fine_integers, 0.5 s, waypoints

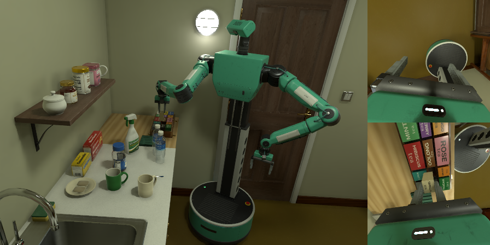R 231 -508 1076, 0 -1 -100, -46 89 -1, 29. L 289 300 882, 0 0 -100, 0 -100 0, 110. Base. Camera 1778 488 1804, -81 -42 -41, -48 87 6
23129,-50825,107588,7404,-30517,117,2932,28940,30013,88181,-31410,0,30,11000,0,0,0

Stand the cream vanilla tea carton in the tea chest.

22247,-49558,103446,7409,-30497,22,2146,28961,29983,88181,-31404,1,41,11000,-1,9,1
